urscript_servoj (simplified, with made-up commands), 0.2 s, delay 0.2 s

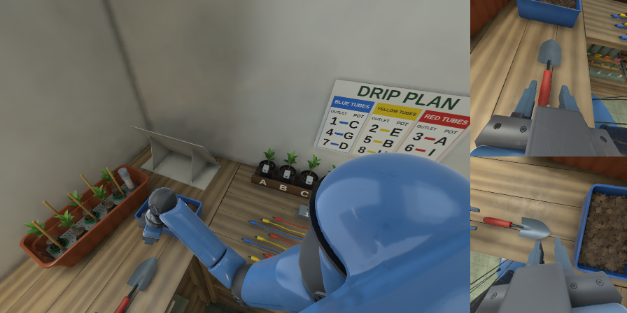R joints -16 14 109 15 -102 -29, 525 -26 170, 24 33 -91, 79 -62 -2, 24. L joints 28 -12 109 52 -92 -82, 420 196 82, 40 -68 -62, -86 -51 0, 44. Torso joints 716. Base. Camera 95 -52 847, 57 -46 -68, -62 -78 0
right: servoj([-0.2871, 0.2364, 1.8964, 0.2604, -1.7865, -0.5133])
right: rq_move(191)
left: servoj([0.4809, -0.2037, 1.8993, 0.9028, -1.6058, -1.4388])
left: rq_move(136)
set_torso([0.716])
set_base([0.000, 0.000, 0.0000])

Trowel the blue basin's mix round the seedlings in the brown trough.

right: servoj([-0.2898, 0.2366, 1.9266, 0.1331, -1.8109, -0.2659])
